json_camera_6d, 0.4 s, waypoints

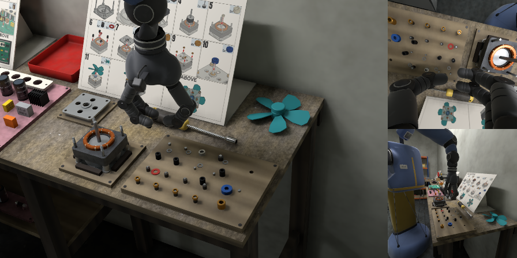R -71 -13 1139, 6 79 61, -94 -17 31, 17, tips 0 -21 159, 15 19 160, -15 18 160. Camera 766, -7 -78 -62
{"arm": {"position": [-0.071, -0.013, 1.139], "rotation": [-0.344, 0.589, -0.731, -0.937, -0.169, 0.305], "gripper": 0.017, "thumb": [0.000, -0.021, 0.159], "index": [0.015, 0.019, 0.160], "middle": [-0.015, 0.018, 0.160]}}

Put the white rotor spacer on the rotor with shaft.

{"arm": {"position": [0.018, 0.017, 1.155], "rotation": [-0.262, 0.606, -0.751, -0.962, -0.108, 0.249], "gripper": 0.017, "thumb": [0.000, -0.021, 0.159], "index": [0.015, 0.019, 0.161], "middle": [-0.015, 0.018, 0.160]}}
